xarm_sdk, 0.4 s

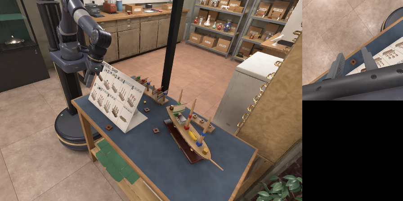R 630 -167 1068, -14 -37 -92, -94 35 0, 40. Base. Camera 1295 -450 1506, -51 59 -62, 71 70 8
arm.set_servo_cartesian([630.4, -166.9, 1067.5, 179.9, -23.6, -110.6])
arm.set_gripper_position(310)
base.move(0.0, 0.0, 0.0)

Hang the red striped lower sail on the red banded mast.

arm.set_servo_cartesian([628.6, -152.9, 1073.0, 179.8, -23.1, -112.3])
